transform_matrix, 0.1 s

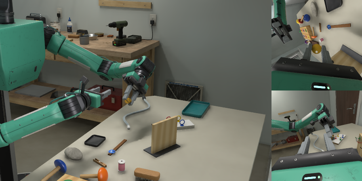R 614 -106 256, 15 99 0, 99 -15 -3, 44. L 690 -16 196, -8 -83 -56, 50 45 -74, 29. Camera 1200 -1274 707, -33 88 -32, 93 36 2
right matrix: 0.026 0.988 0.149 0.614 -0.005 -0.149 0.989 -0.106 1.000 -0.027 0.001 0.256; gripper: 0.044
left matrix: -0.864 0.497 -0.075 0.690 0.333 0.454 -0.827 -0.016 -0.377 -0.740 -0.558 0.196; gripper: 0.029

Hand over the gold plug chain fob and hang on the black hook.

right matrix: 0.100 0.961 0.257 0.612 0.091 -0.266 0.960 -0.122 0.991 -0.073 -0.114 0.255
left matrix: -0.853 0.522 0.011 0.709 0.344 0.578 -0.740 -0.022 -0.392 -0.628 -0.672 0.183; gripper: 0.022
